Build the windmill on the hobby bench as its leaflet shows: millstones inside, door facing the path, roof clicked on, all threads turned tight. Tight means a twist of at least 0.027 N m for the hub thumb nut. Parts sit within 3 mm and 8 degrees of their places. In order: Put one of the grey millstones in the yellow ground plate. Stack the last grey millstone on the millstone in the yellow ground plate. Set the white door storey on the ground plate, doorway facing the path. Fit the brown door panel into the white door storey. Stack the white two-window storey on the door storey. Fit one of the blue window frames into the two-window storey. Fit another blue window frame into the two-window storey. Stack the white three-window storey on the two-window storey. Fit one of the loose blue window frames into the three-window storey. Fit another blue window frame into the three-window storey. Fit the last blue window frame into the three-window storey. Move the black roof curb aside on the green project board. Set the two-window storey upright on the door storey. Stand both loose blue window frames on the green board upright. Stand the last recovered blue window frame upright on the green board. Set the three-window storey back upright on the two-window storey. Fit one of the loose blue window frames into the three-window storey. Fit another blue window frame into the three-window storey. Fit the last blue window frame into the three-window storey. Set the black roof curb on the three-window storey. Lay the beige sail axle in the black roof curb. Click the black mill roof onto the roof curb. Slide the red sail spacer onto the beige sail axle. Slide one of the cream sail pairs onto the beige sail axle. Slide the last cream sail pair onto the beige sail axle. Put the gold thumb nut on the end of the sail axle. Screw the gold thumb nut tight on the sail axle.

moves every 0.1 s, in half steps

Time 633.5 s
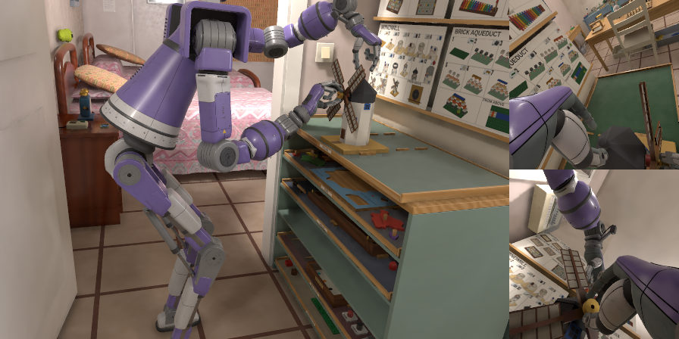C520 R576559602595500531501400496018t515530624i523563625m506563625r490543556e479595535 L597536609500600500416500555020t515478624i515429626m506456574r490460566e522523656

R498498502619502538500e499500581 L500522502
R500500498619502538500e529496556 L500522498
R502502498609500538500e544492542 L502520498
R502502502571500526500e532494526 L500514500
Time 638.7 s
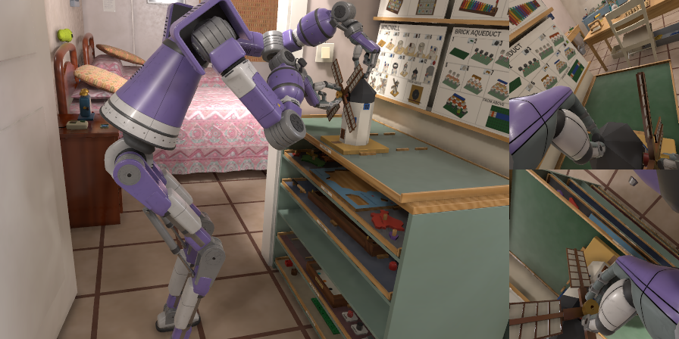C520 R575559603596499528505599485021t515526625i524561626m506562626r490540566e527575537 L597541609500600500417500556004t515469624i516443626m507455562r490457556e521526657

R500500502589500527500t501510498i499498499m500498499r500500499
R500500500612500535500t501515497i499497499m500497498r500500497e413558461
R500500500616500535500i499495499m500495498
R500502500614500533500t501513497i499494498m500494498r500500497e390552466
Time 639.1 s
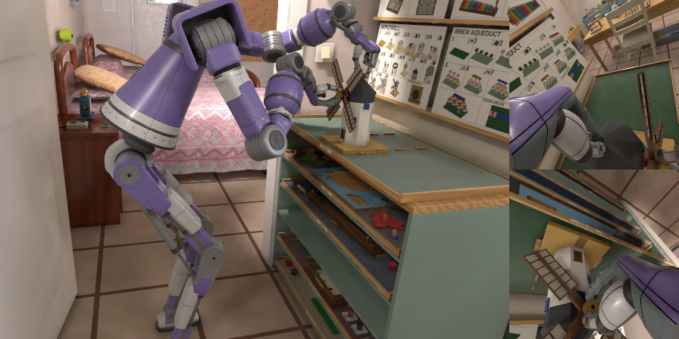C520 R575559603596500528484583554018t515529624i524562626m506563626r490540563e512586531 L597541609500600500417500556004t515469624i516443626m507455562r490457556e521526657

R500502500614498533500r500500497
R500502500618498534500e381536484
R500500500616500533500r500500497
R500500502620500534500e423510473
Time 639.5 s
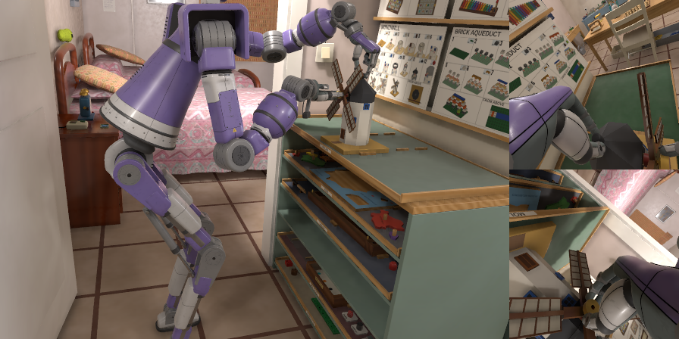C520 R575559603596500528472511595018t515529625i524561625m506563626r490540560e489593527 L597541609500600500417500556004t515469624i516443626m507455562r490457556e521526657

R500498500614500531500r500501497
R500500498609500530500
R502502498598502530500e534478439
R502504498598500530500r500501498e544482465
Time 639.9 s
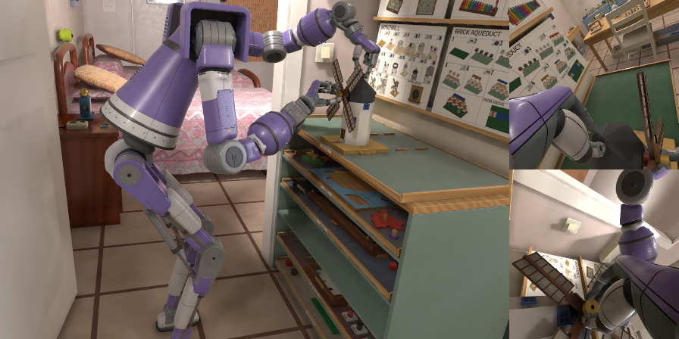C520 R576559603596500528479435573018t515529625i524561625m506562626r490541557e487591517 L597541609500600500417500556004t515469624i516443626m507455562r490457556e521526657

R500502498605500529500
R500500500614500531500
R500500502618500534500m499493497r499502499e488522585
R500500502618500534500e484518597
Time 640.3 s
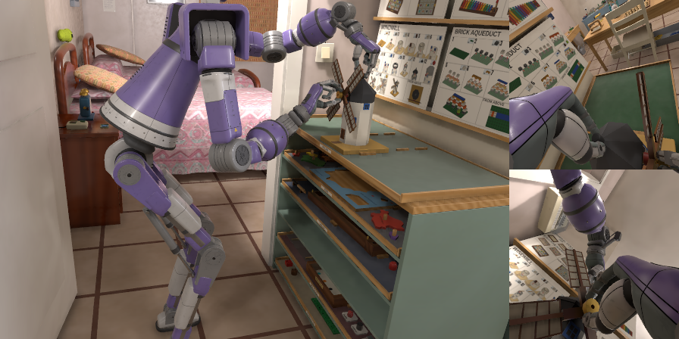C520 R576559603596500528498400504018t515530625i524562625m506563626r490542556e489593525 L597541609500600500417500556004t515468624i516443626m507455562r490457556e521526657

R500500502616500535500e484512599
R500500502616500535500e490504596
R500500500618500536500e504498586
R500500500589502527500e508494562
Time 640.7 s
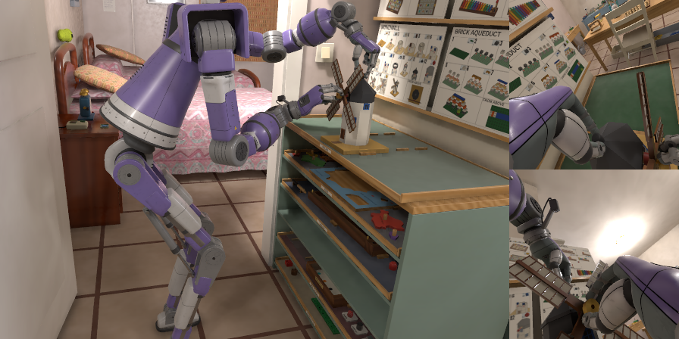C520 R576559603596499529520433429018t515530625i524562625m506563626r489544555e488594544 L597541609500600500417500556004t515469624i516443626m507455562r490457556e521526657

R500500502546502516500
hold
hold
Rt501509498i499495499m500495498
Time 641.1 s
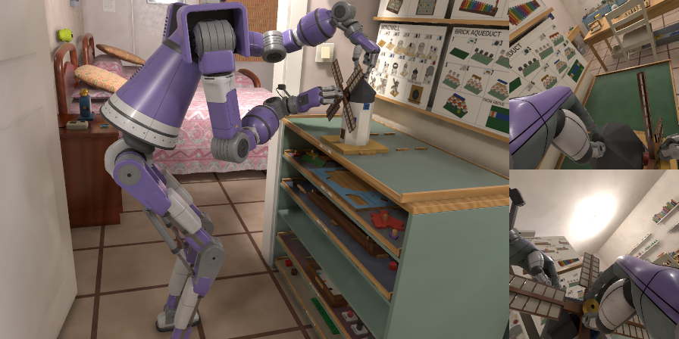C520 R576559603596500528524450417018t515530625i524562625m506563626r489544555e488593548 L597541609500600500417500556004t515469624i516443626m507455562r490457556e521526657

R500500500492500497500t500503499i500498499m500498499
R498500500458500487500t500499500i500501500m500501500
R494500499419500474500t500499500i500501500m500501500e530500420
R492502499400500469500t500498500i500502500m500502500
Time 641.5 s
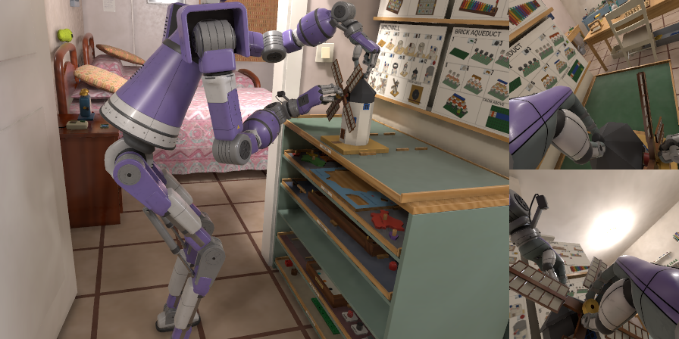C520 R575559603596499528518427435021t516528625i524563626m506564626r489544555e491593541 L597541609500600500417500556004t515469624i516443626m507455562r490457556e521526657

R494500499394500468500t500498500i500502500m500502500
R496500501394500468500t500494500i500506500m500506500r500499502e536476394
R498500500394500468500t500496500m500505500r501498506
R500500498392500466500r501497506
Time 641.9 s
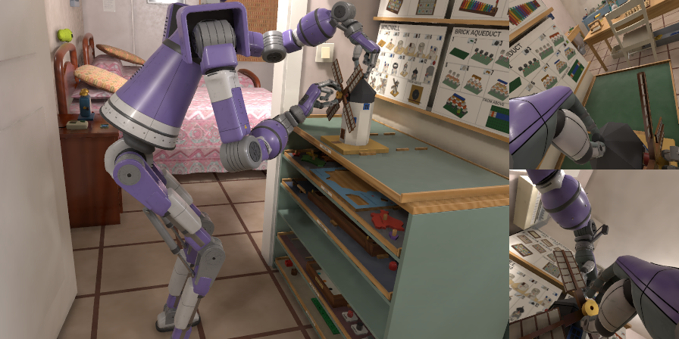C520 R574559603596500527498400505030t516524625i524569626m506569626r489543557e498589519 L597541609500600500417500556004t515469624i516443626m507455562r490457556e521526657

R502500500396498469500t499500500r501498507e527460413
R502500502413498473500m501500500r500499505
R504498501427500478500r500500504
R504502501436500481500e493492479
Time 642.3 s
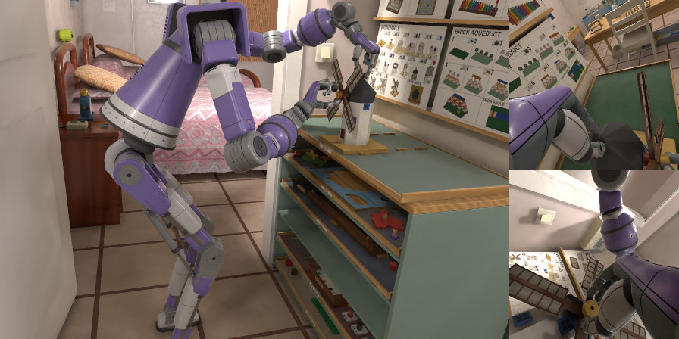C520 R575559603596499527481425564032t515523625i524570626m506570626r490540565e500583506 L597541609500600500417500556004t515469624i516443626m507455562r490457556e521526657

R504498503438500482500r500500501e521476469
R503496505442498482500e573436449
R506496503442498482500e605402442
R508502499446500485500
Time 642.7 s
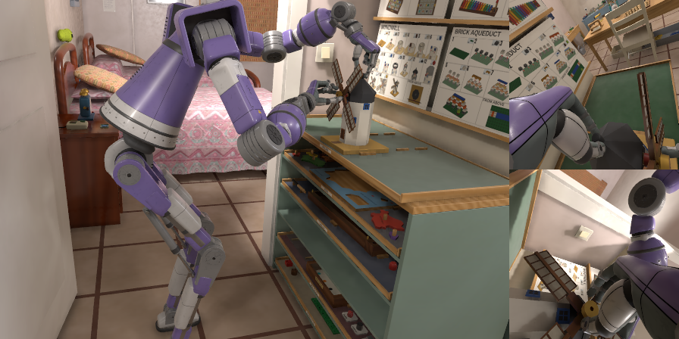C520 R575559604596498529473462588032t515523625i524570626m507570626r490540566e512572497 L597541609500600500417500556004t515469624i516443626m507455562r490457556e521526657

R504504499465502490500
hold
R500502500
R502500498498500500500
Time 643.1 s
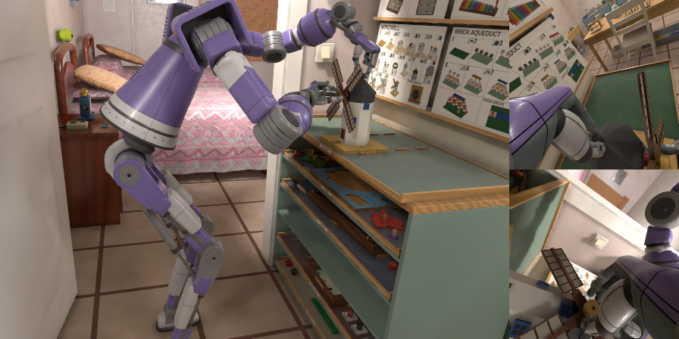C520 R576559603596499528473477593032t515523625i524570626m507570626r490540566e519564494 L597541609500600500417500556004t515469624i516443626m507455562r490457556e521526657

hold
hold
R498500500502500502500t500504500i500496500m500496500
Rt500506500i500494500m500494500e507490497
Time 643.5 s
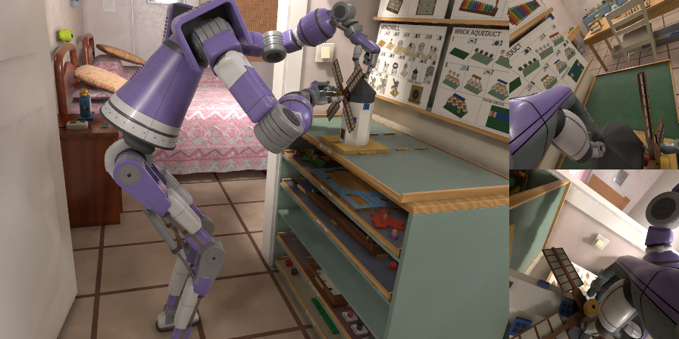C520 R576559603596499528473478594030t515524625i524569626m507569626r490540566e519564494 L597541609500600500417500556004t515469624i516443626m507455562r490457556e521526657

R498500500t500506500i500493500m500494500
Rt500506500i499493500m500494500e509488497
Rt500501500i499493500m500494500
R500500500504500503500t501503499i499498499m500498499e506492499
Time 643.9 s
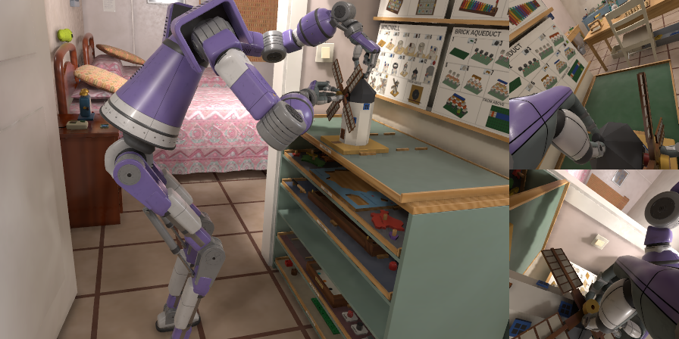C520 R575559603596499528473477593020t515528625i524563626m507564626r490540566e521561494 L597541609500600500417500556004t515469624i516443626m507455562r490457556e521526657

R500500500531500511500t501508497i500497498m500497498r500500499e483526507
R500500500560500518500t502514496i499496498m499497497r500500497
R500502500577500523500t501515496i499494498m499495498
R500502500585500524500t501513497r500500497e445574552
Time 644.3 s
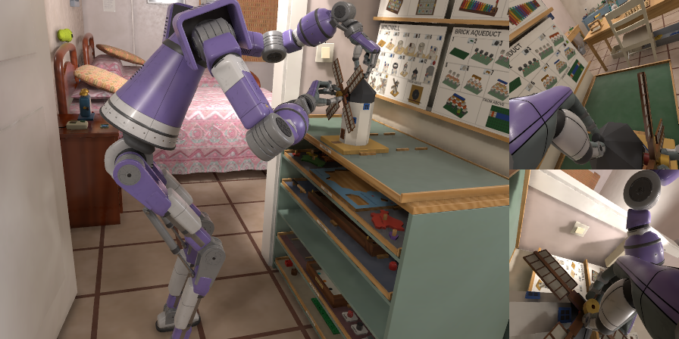C520 R576559603596500528477444579018t515530624i524563626m506563625r490541563e513572498 L597541609500600500417500556004t515469624i516443626m507455562r490457556e521526657

R500502500595500528500i499493498m500494498r500500497
R498500500605500529500e471554574
R498500500610502532500r500500497
R500500502610502532500
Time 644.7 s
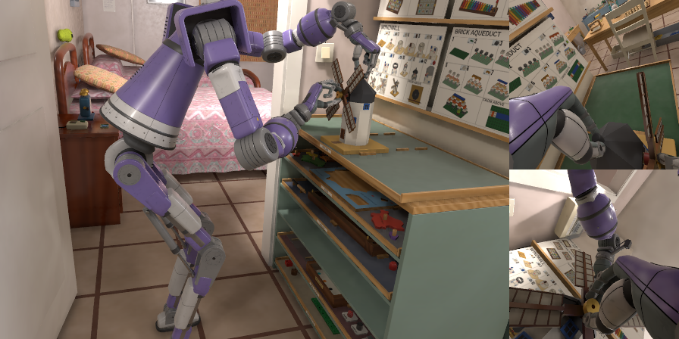C520 R576559603596500528491405531018t515530624i524562626m506563625r490541561e506584512 L597541609500600500417500556004t515469624i516443626m507455562r490457556e521526657

R500500500614500533500r500501497e464544608
R500500500614500533500
R500502500614502535500e471524605
R500502500612502537500r500501498
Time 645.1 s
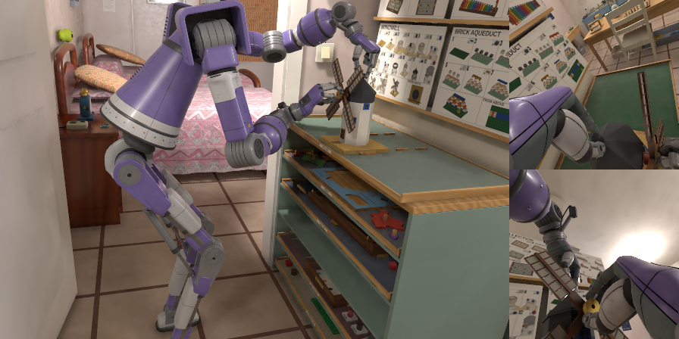C520 R576559603596499528516418444018t515530624i524562626m506563625r490541557e499591534 L597541609500600500417500556004t515469624i516443626m507455562r490457556e521526657

R500502500613502537500e465508602
R500502500614500535500e464500593
R500502500614500535500e503490567
R500502498614500535500e544482538
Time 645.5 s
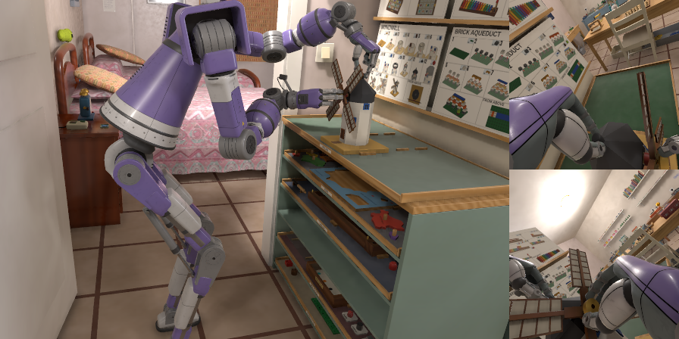C520 R576559603596499528528490404018t515530624i524562626m506563625r490542556e495591552 L597541609500600500417500556004t515469624i516443626m507455562r490457556e521526657

R500502500610500534500e557478522
R500502500575500525500e537484512
hold
R500502500506500503500t499512497m500495498r499501500
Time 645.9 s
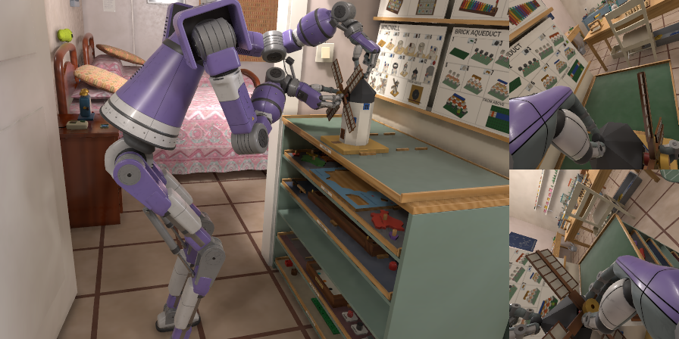C520 R576559603596499528525546415018t516530625i524562626m506562625r490542556e503588554 L597541609500600500417500556004t515469624i516443626m507455562r490457556e521526657

hold
Rt499510497i499494498m500496498r500501500
Rt500504499i499498499m500498499r501500500
R500502500496500499500t501500500i500501500m500501500r501499500
R498500500463500490500t500499500
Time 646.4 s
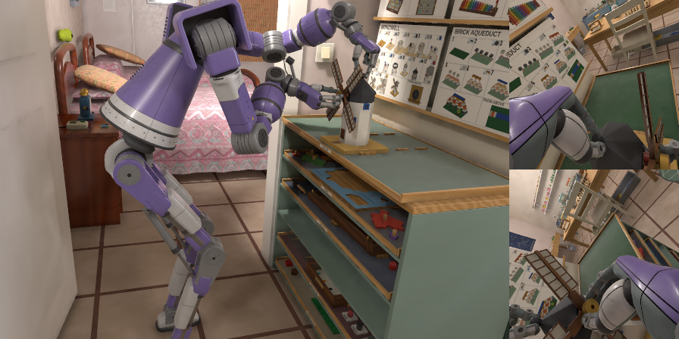C520 R576559603596499528525546415019t516528625i524563625m506563625r490543556e503588554 L597541609500600500417500556004t515469624i516443626m507455562r490457556e521526657

R494498499421500477500t500499500i500502500m500502500e531496459
R494498499398500469500t499498500i500502500m500503500
R494498499392500468500t500496500i500505500m500505500e544488432
R496500499392500468500t499495500i500505500m500506500r500499505
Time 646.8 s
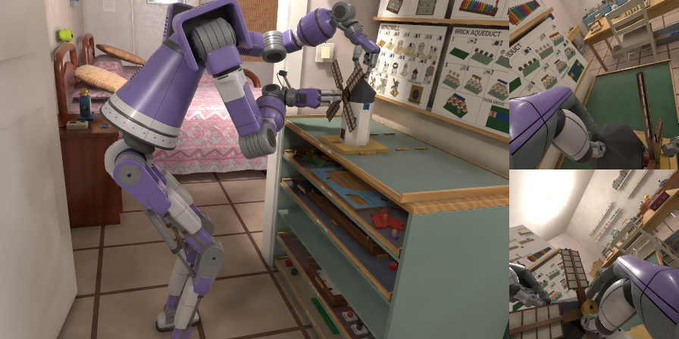C520 R574559603596500528527480406025t516526625i524566626m506566625r490542556e510587544 L597541609500600500417500556004t515469624i516443626m507455562r490457556e521526657

R500500500394500466500t500497500m500504500r500499506e543478422
R500500500394498466500r499500507
R502500500392500468500r500499506e543462412
R500500502394500468500t500501500r500499504
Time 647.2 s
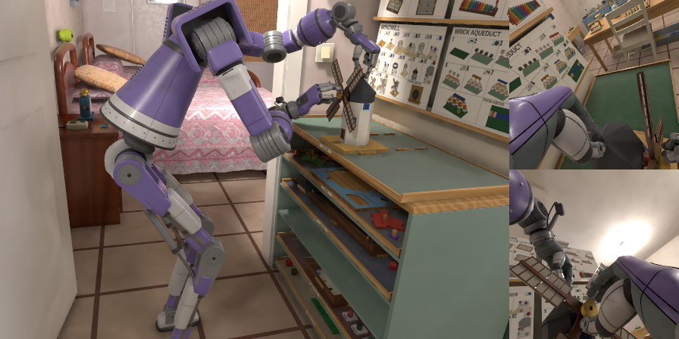C520 R574559602596500528515415449032t515523625i524570626m506570625r490541563e518581527 L597541609500600500417500556004t515469624i516443626m507455562r490457556e521526657

R502500502394498468500
R500500500394498468500r500500501e535440409
R500500500394500468500
R502500500394500468500
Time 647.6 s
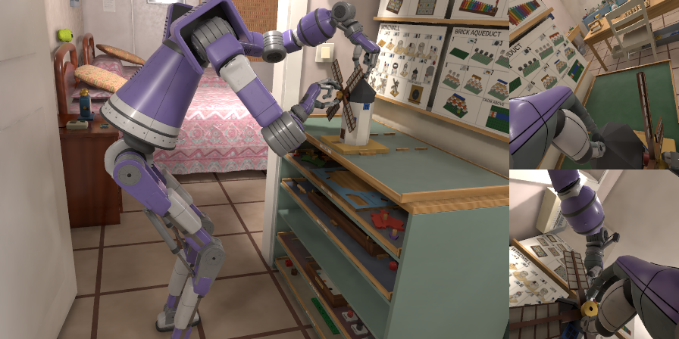C520 R574559602596500527493403523031t516524625i524570626m506570625r490540566e525570509 L597541609500600500417500556004t515469624i516443626m507455562r490457556e521526657

R502498502394498468500e525420423
R502498502392498468500
R504500503393498470500e523416449
R506498503395498471500
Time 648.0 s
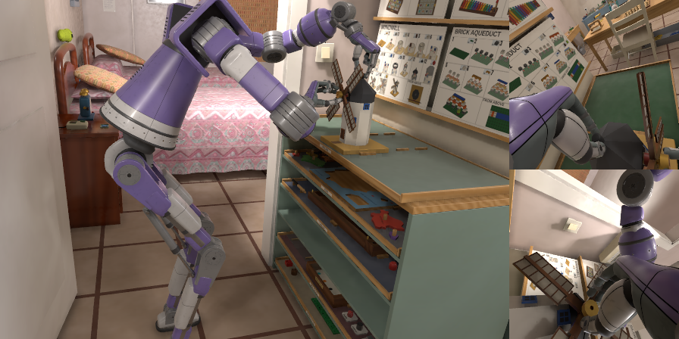C520 R575559603596499527478443579031t516524625i524570626m506570625r490541566e529554496 L597541609500600500417500556004t515469624i516443626m507455562r490457556e521526657

R507498505399498471500
R504498503427498478500
R502498502465498490500
R500502500
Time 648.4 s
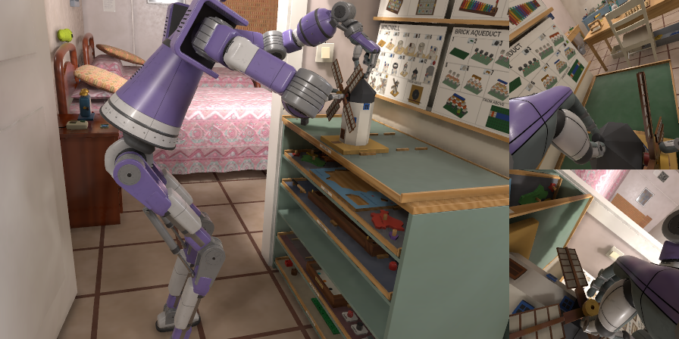C520 R576559603596499528472502596031t515524625i524570626m506570625r490541566e535541494 L597541609500600500417500556004t515469624i516443626m507455562r490457556e521526657

hold
R500500500t500502500i499498500m500499500
Rt500506500i499494500m500495500e504492501
R500500498
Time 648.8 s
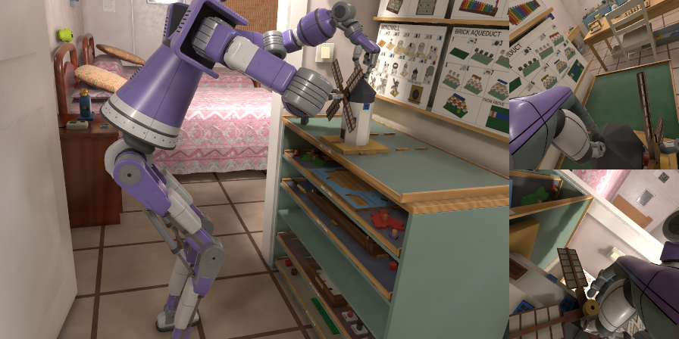C520 R576559603596499528472502596027t516526625i524568626m506569625r490541566e535540494 L597541609500600500417500556004t515469624i516443626m507455562r490457556e521526657

R500502498502500502500t499506500i500494500m500495500
R498502500t499500500i500494500m500495500
Ri500494500m500495500
Rt500505498i500498499m500499499
